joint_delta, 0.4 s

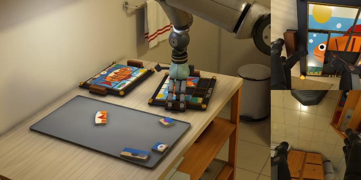R joints 129 0 -110 107 -59 32 110, 405 72 1057, 0 0 -100, 0 100 0, 126, tips 0 -75 145, 23 74 147, 0 74 147, -23 74 147. L joints -16 113 -18 108 -49 11 -69, 368 556 886, 1 -1 -100, 100 -2 1, 36, tips 0 28 145, 23 -78 146, 0 -25 147, -23 -80 145. Torso joints 739. Base. Camera -1029 272 1632, 85 28 -45, 29 -96 -6

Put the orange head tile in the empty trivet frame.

R500499500499500500500500 L493497504497500498499503t500501500i500499499m500499500r500500500 B500500500
